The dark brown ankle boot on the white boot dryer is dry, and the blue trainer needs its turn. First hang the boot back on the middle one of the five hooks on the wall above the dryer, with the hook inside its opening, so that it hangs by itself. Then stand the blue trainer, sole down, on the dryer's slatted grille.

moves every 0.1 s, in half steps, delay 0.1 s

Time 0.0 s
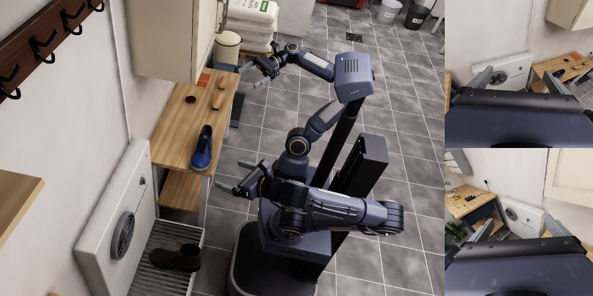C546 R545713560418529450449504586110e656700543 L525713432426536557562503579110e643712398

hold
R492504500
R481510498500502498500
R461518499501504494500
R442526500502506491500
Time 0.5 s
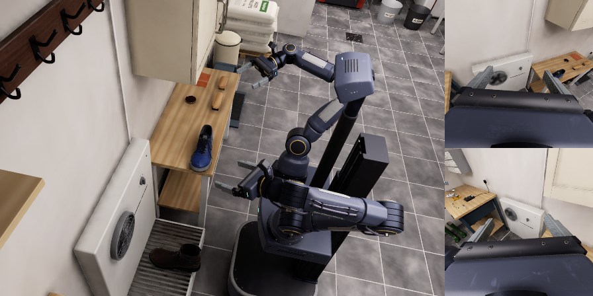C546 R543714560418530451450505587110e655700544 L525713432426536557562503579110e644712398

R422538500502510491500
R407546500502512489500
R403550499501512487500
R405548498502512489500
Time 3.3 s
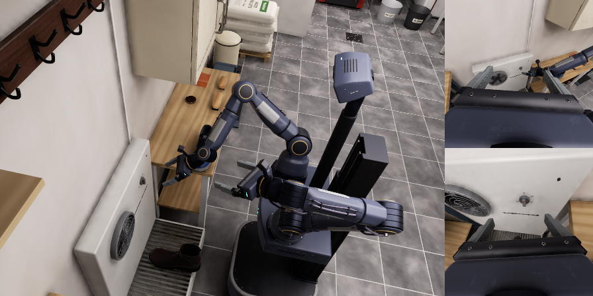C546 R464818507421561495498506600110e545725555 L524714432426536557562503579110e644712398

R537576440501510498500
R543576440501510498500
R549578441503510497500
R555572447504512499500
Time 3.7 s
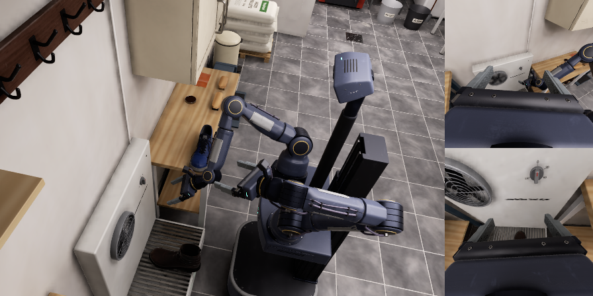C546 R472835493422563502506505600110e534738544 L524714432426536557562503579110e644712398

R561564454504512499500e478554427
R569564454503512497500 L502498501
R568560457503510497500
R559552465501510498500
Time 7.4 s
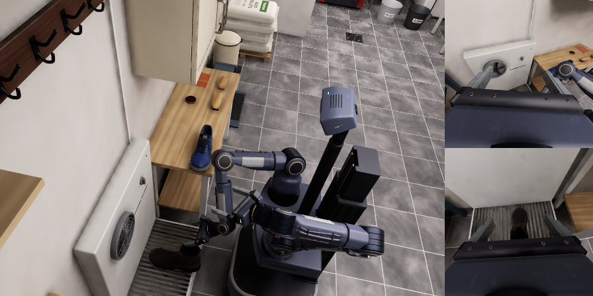C546 R494894477425564515520500598110e528796518 L524750432426536557562503579110e644747397

R502540501e500542500 L503540503e500542500
R502540501e500540500 L502540501e500542500
R500538502e500540500 L502538501e500540500
R500536500e500538500 L502536501e498538500
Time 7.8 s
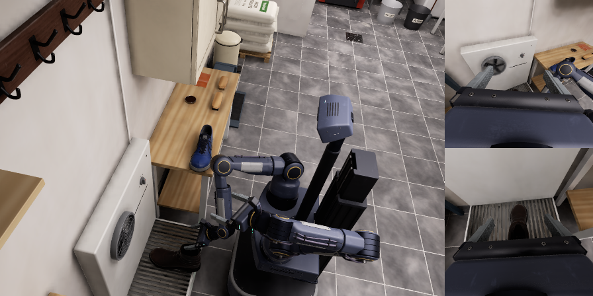C546 R494903478425564515520500598110e528805518 L524759432426536557562503579110e644756397

R500538500e500540500 L502538501e500540500
R500538500e500540500 L502540501e500540500
R500538502e500540500 L500538502e500540500
R502540501e500542500 L500540502e498542500
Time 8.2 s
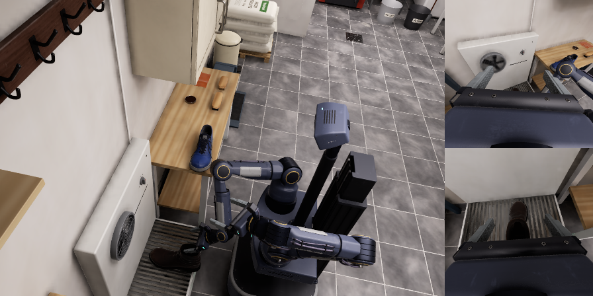C546 R494911478425564515520500598110e528813518 L524767432426536557562503579110e644765397

R502536500e500540502 L502536501e499542502
R500528500e500532502 L502528501e499540502
R500520502e500522502 L502520501e498528500
R500508500 Le500512500
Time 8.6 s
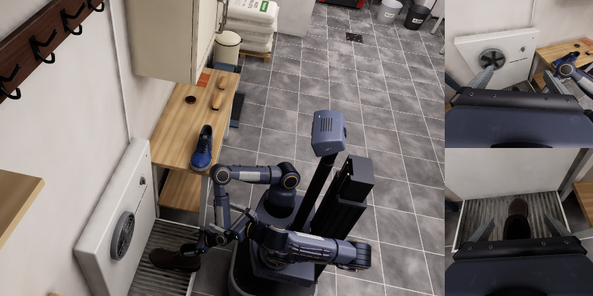C546 R494919478425564515520500598110e528822518 L524775432426536557562502579110e644773398

hold
hold
hold
R502500501
R505500497
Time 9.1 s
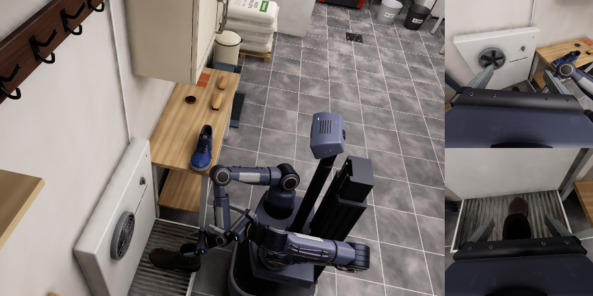C546 R494920477425564515520500598110e528823518 L524776432426536557562503579110e643775398

R511504493
R514512488500498500500
R514522488
R510536491
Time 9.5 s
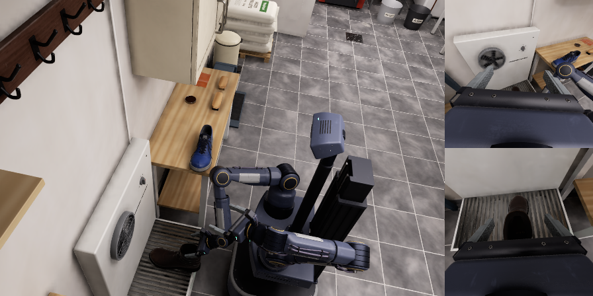C546 R496921476425564515519500598110e528824517 L524776432426536557562503579110e643775398

R507548496
R504554499
R502552501
R500548500
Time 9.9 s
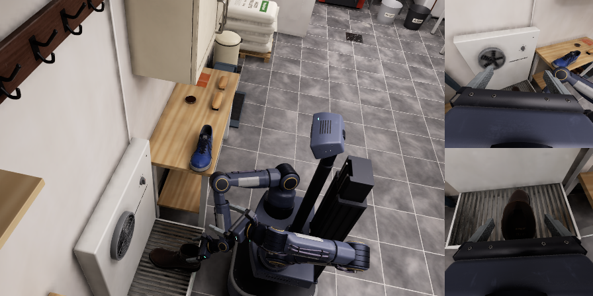C546 R497931475425564515519500598110e528832514 L524776432426536557562503579110e643775398

R500544502
R500532502
R500518502
R502508500
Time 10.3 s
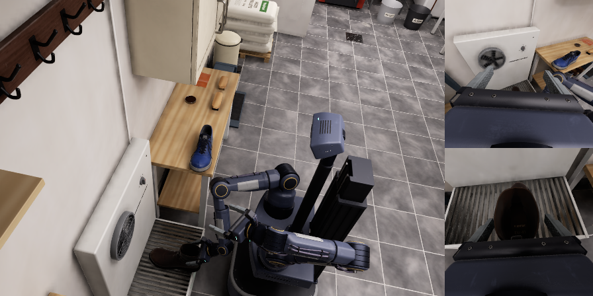C546 R497940475425564515519500598110e529840512 L524776432426536557562503579110e643775398

hold
R500498500
R500498500500500500460
R500498500500500500460
R500498500500500500460
